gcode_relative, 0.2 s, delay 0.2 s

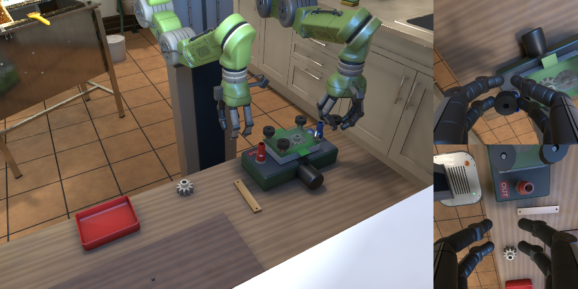R 443 -159 1025, 0 0 -100, 100 -10 0, 34, tips 18 -25 147, 18 25 146, -18 25 146, -18 -25 147. L 553 98 1025, 0 0 -100, -44 -90 0, 8, tips 18 14 144, 18 -10 143, -18 -21 146, -18 23 146. Base. Camera 1087 -517 1548, -71 34 -61, 45 89 -3

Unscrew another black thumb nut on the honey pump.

T1 G91 G1 X24.8 Y32.7 Z0.2 A-0.2 B-0.2 C-7.1 S34.9
T2 G91 G1 X8.7 Y22.7 Z-3.2 A0.4 B-0.1 C-7.7 S7.1
